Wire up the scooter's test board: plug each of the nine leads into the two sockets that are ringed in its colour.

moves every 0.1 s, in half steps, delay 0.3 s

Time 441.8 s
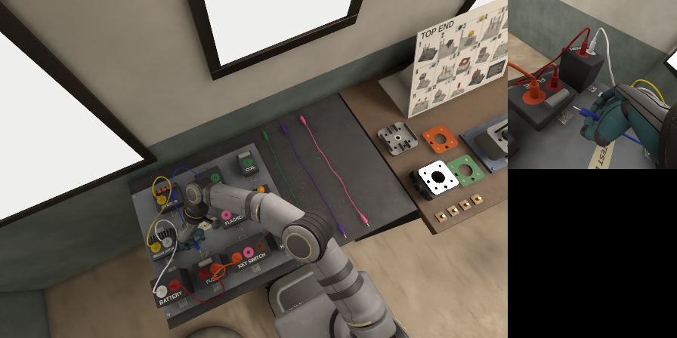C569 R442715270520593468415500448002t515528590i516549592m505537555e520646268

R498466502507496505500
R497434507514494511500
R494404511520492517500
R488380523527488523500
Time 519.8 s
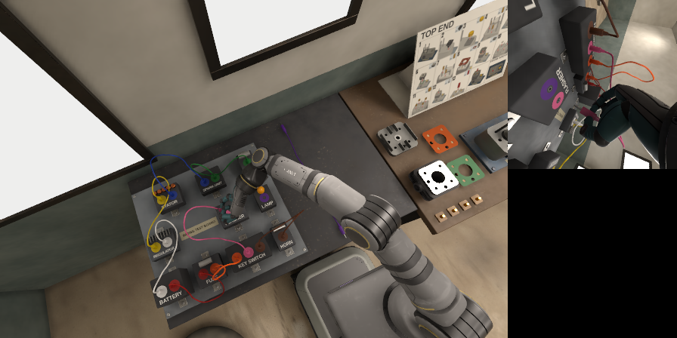C569 R462700292417555493505496400002t516528590i516548592m506537554e550639274

R507530503
R504528501
R502520500
R502514500
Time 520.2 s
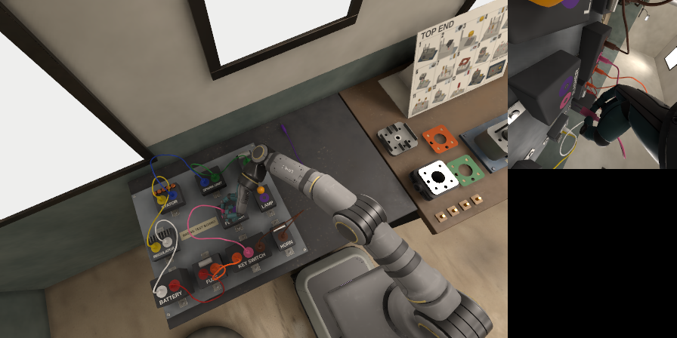C569 R462703292411539476525498403002t516528590i516548592m506537554e548653278

hold
hold
hold
hold
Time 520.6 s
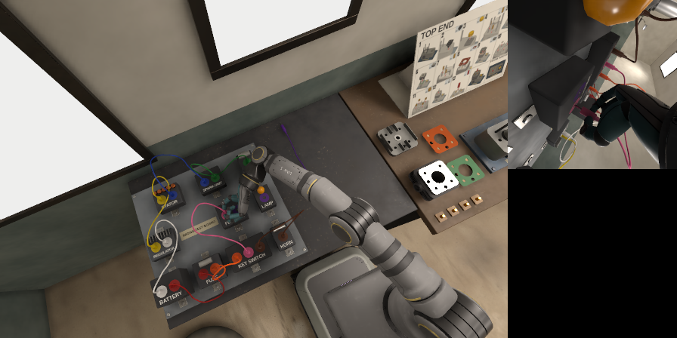C569 R463707292411536473529499404002t516528590i516548592m506537554e548660278

hold
hold
hold
R501502504t501507498i501493497m500500501
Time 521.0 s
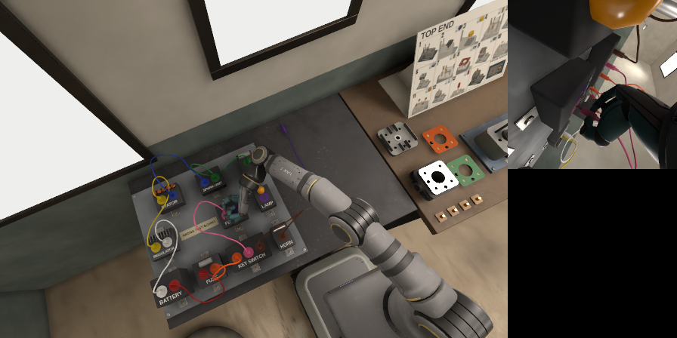C569 R463707292411536473528499404002t516528590i516548592m506537554e548660278

R499506506t502511495i502489494
R499510506t502513493i503487492
R501514506t502515491i503485490m500500499
R501516504t502518490i504483488
R500520502t502519489i504481487m500501499
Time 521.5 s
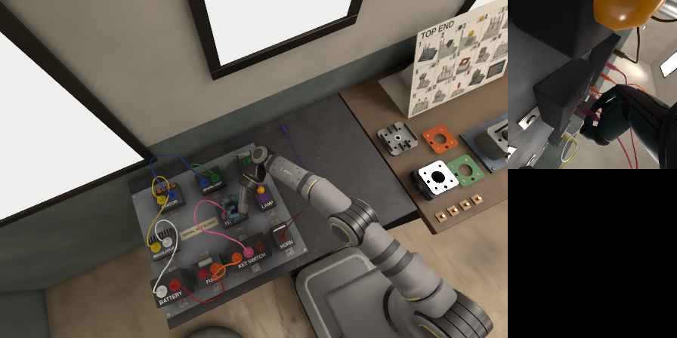C569 R463707293411536473528499404001t516529590i515548591m506537554e548661278

R500524502t503521487i505479484
R500528502t504522485i506477482
R501528504
R503532504t504522485m500500499
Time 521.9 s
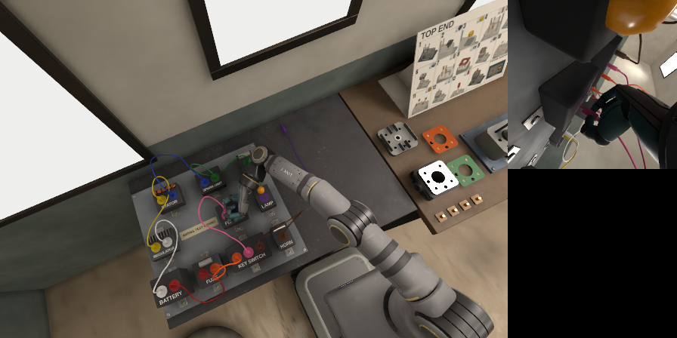C569 R463709293411536473529499404000t515531589i515548591m506538553e547664278

hold
hold
hold
hold
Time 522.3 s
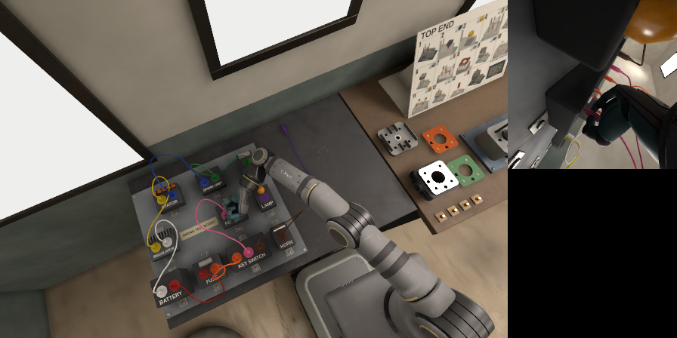C569 R463711293411536473529499404000t514532589i515549592m506538553e547667277

R503510505
R503514505
R503518505
hold
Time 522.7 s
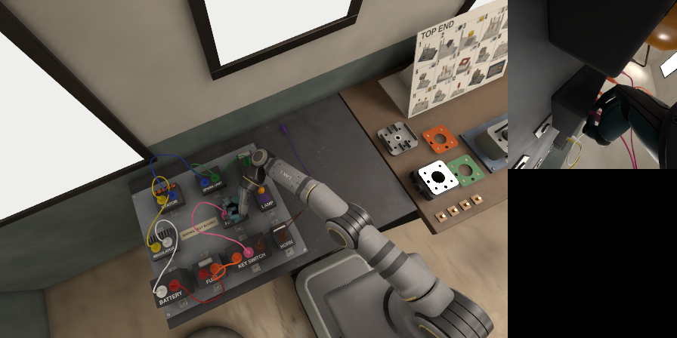C569 R462712292411536473528499404000t514532589i515549592m506538552e547668277

hold
hold
hold
hold
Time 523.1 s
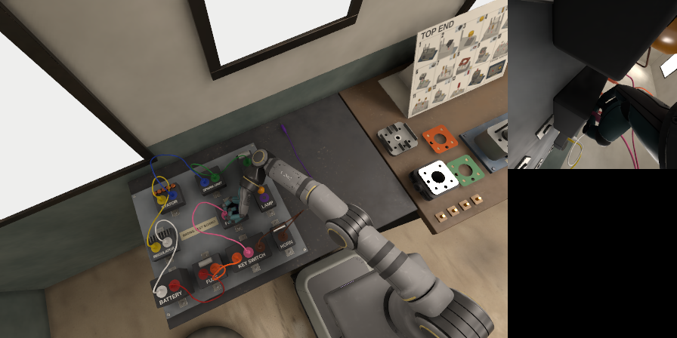C569 R462713292411536473528499404000t513532589i515549592m506538552e547670277

R503510505t505520486i506477481
R502504502t502510494i503487492
R503498495t500499500i500499500
R503496493i500501500
R503496495t500498500
R505494497t501499500i500501500
R510490500t501498500i500503500
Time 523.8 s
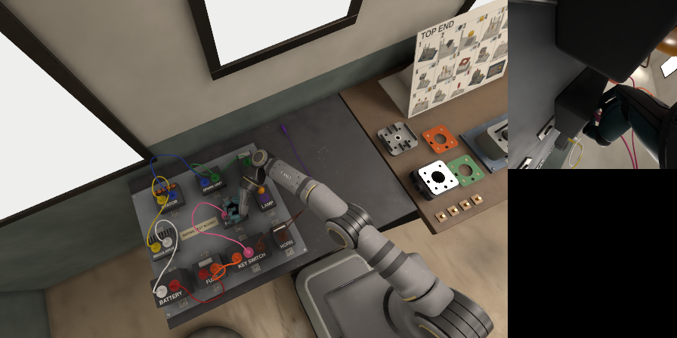C569 R463713292411536473528499404000t513531588i515550593m506538552e547668277

R517480503502498498500t501495501i500505499m500499504
R526470507503500493500t501494501i500504499m500499505
R533452510504500487500t501496501i500502499
R539434511504500479500t501499501m500500505
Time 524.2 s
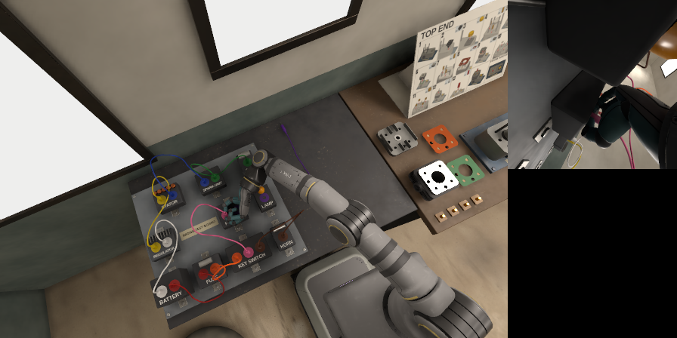C569 R463712292411536473528499404004t513528589i515552593m506538552e547664278

R545416509500502469500m500500505
R550404506497506462500t500501500
R561402500491512455500m500500503
R573406498486516450500e536396477
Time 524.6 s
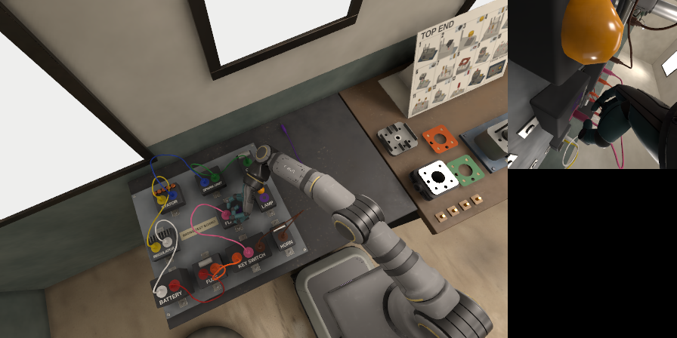C569 R467706293413542474528499404010t515523590i515555592m506537558e549653278

R591422494484520442500
R604438492485524436500
R616456489488528431500
R626470489488532431500
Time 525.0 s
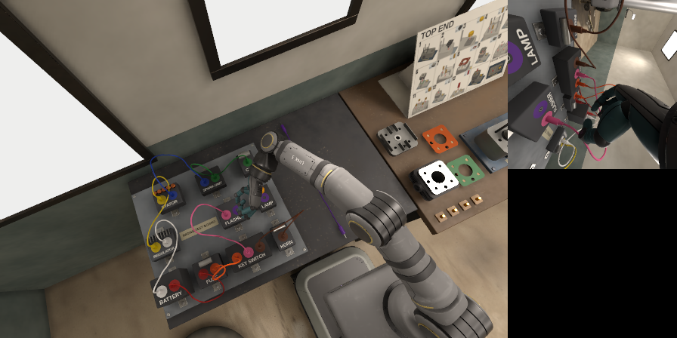C569 R477692294424560477522490403009t515524590i515555592m506537562e553636275

R636480487489536433500
R642488488489538435500
R644496488490542437500
R645504490490544437500
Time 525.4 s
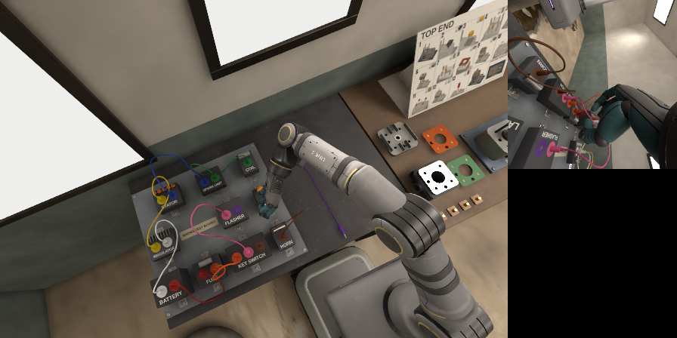C569 R495684292446582481501479402009t515524590i515555592m506537562e560620269

R641514490488548439500
R635528492489552443500
R627550493487554445500
R615570494486556450500
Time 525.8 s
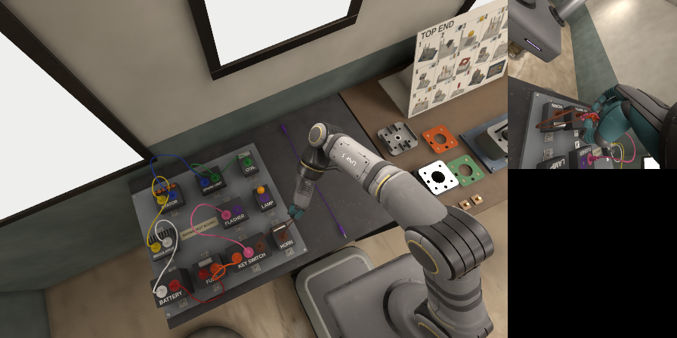C569 R519683291474596485471478407009t515524590i515555592m506537562e568610261

R597594495484556452500
R581612496483556456500
R561620498484552462500
R545614499486546470500
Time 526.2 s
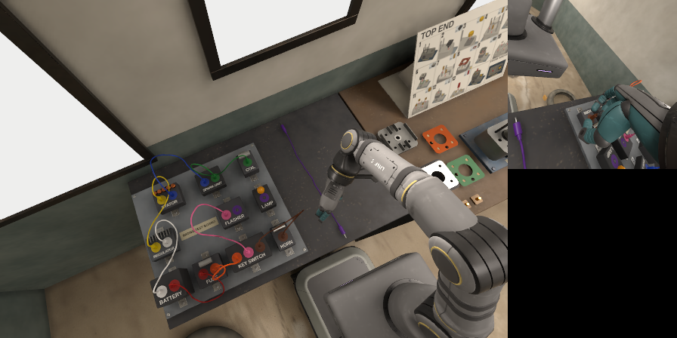C569 R540690289499598482439486422009t515524590i515555592m506537562e573606257

R529590500489536478500
R518564500493526485500
R511536502
hold
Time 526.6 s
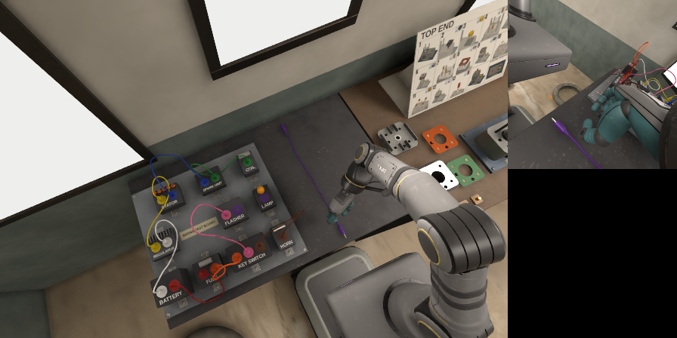C569 R552708288514595471417495445009t515524590i515555592m506537562e570611264

R502506502
hold
hold
hold
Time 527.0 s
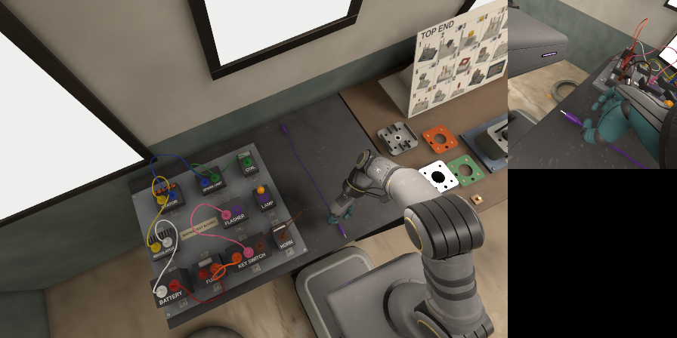C569 R554716288517593466411499454009t515524590i515555592m506537562e569615268

hold
R504508491500502500500
R509518484
R513532475500504498500
R515542473500506498500
R512544477
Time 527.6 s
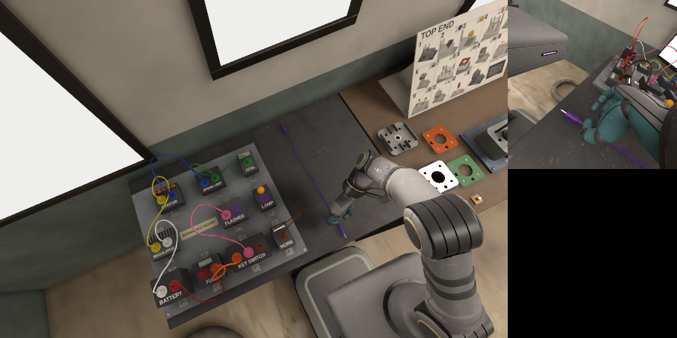C569 R554717288516593467411500455009t515524590i515555592m506537562e569615268

R507540486
R505528495
R502518500
hold
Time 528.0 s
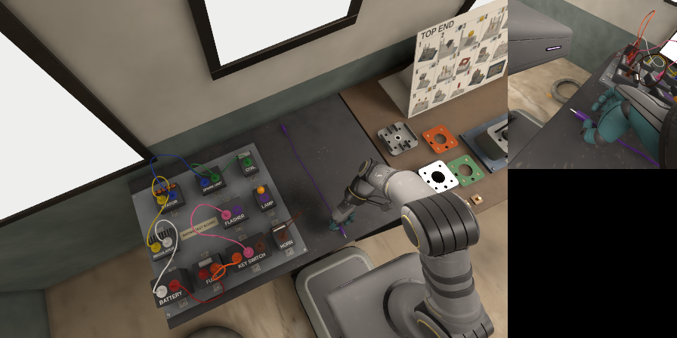C569 R556723284516593466410500457009t515524590i515555592m506537562e568616270

R500504500
hold
hold
Rt500504500i500495500
